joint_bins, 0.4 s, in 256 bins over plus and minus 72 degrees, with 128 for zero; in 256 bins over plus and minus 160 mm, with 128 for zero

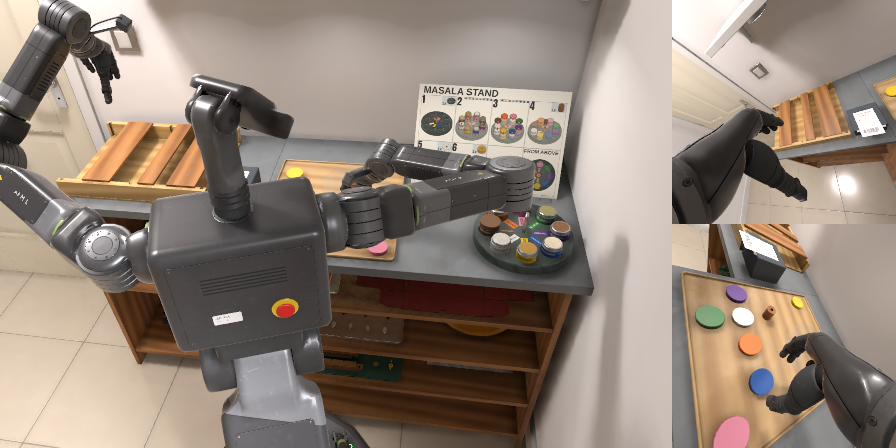R joints 61 82 -75 126 63 -48 27, 382 -299 92, -3 -1 -100, 91 40 -4, 63, tips 15 8 124, 24 86 125, 6 85 125, -10 41 66, -21 39 59. L joints 112 45 -65 90 79 -102 41, 493 242 466, 0 0 -100, -100 2 0, 96, tips 15 12 123, 21 -106 124, 4 -106 125, -13 -107 122, -28 -104 102. Torso joints 342. Base. Camera -759 -55 1053, 74 -12 -66, -20 -98 -5

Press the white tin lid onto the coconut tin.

128 90 129 122 104 103 159 166 128 128 128 128 128 128 128 128 128 128 128 128 128 128 128 128 128 128 128 128 128 128 255 128 128 128 128 128 128 128 128 128 128 128 128 128 128 128 128 128 128 128
